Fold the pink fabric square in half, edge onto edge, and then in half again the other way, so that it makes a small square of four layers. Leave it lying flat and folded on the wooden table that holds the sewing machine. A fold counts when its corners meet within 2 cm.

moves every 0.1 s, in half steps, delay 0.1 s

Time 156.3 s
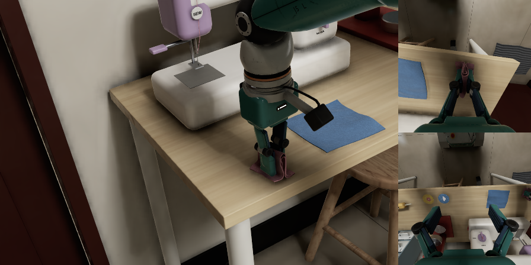C533 R597559416500600500413500452096e659503380 L514614390500600500417500444006e555531337

L498482497491500514500
L495476496485500523500
L492474496481500528500
L488476497479500530500
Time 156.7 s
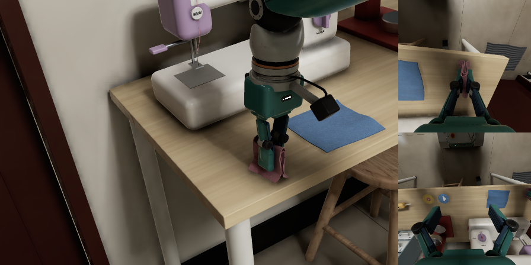C533 R597559416500600500413500452096e659503380 L513612389490599493418488444005e557528338

L485482496479500530500
L486488498481500531500
L489492498481500531500
L491494501478500531500
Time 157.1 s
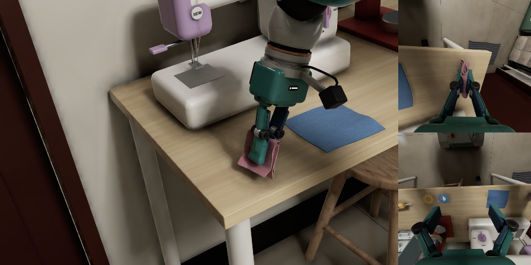C533 R597559416500600500413500452096e659503380 L510608389466591477425459448005e562528343

L492496503478500531500
L495498504481500531500
L497498502481500531500
L497496502479500530500
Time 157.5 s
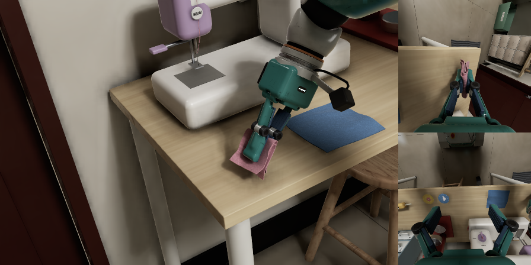C533 R597559416500600500413500452096e659503380 L508608389450579465435439456005e566534350

L500500503479502530500
L502504503481500531500
L501504502486500525500
hold
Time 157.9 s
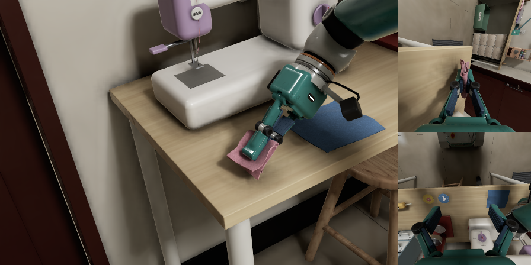C533 R597559416500600500413500452096e659503380 L508609390433557453453418468004e570543356

L502498499497500502500
hold
L502498499
hold
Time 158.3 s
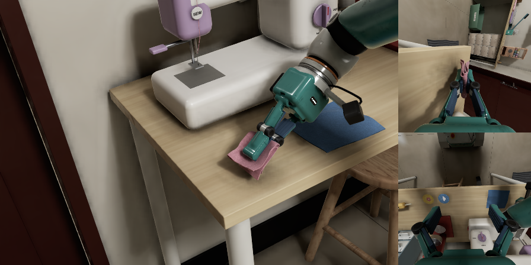C533 R597559416500600500413500452096e659503380 L508609390431554452455416470004e572547357

L502500499
L507508503498500504500
L512514506497500507500
L513514508
L512510506498500501510
